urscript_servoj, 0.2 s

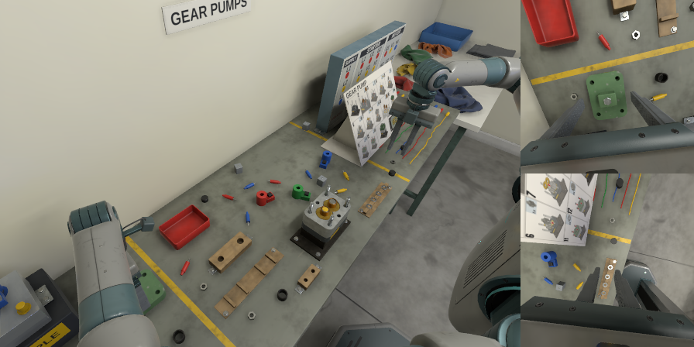R joints 105 76 -98 134 -82 93 -38, 413 -382 171, 0 0 -100, -100 -9 0, 35. L joints 87 49 -93 69 90 -84 -75, 703 463 64, 0 0 -100, -100 8 0, 110. Torso joints 714. Base. Camera 271 525 777, 45 -56 -69, -76 -65 4
servoj([1.8409, 1.3293, -1.7071, 2.3317, -1.4377, 1.6156, -0.6562]) # right
rq_move(186) # right
servoj([1.5165, 0.8633, -1.6312, 1.2020, 1.5747, -1.4595, -1.3120]) # left
rq_move(35) # left
set_torso([0.714])
set_base([0.000, 0.000, 0.0000])

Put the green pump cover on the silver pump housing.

servoj([1.4723, 0.8556, -1.6303, 1.1772, 1.5626, -1.4200, -1.3068]) # left
set_base([0.000, 0.000, -0.0002])
